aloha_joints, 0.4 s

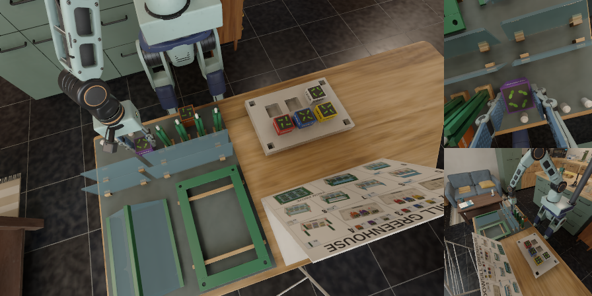R joints 8 39 -26 115 32 32 -55, 413 -211 67, 0 0 -100, 0 -100 0, 50. Torso joints 414. Base. Camera 749 -22 673, -37 7 -93, 30 95 -4
[0.134, 0.686, -0.450, 2.014, 0.552, 0.561, -0.968, 0.36, 0.414, 0.000, 0.000, 0.000]

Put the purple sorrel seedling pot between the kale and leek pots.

[0.083, 0.596, -0.514, 2.015, 0.481, 0.648, -0.911, 0.29, 0.414, 0.000, 0.000, 0.000]
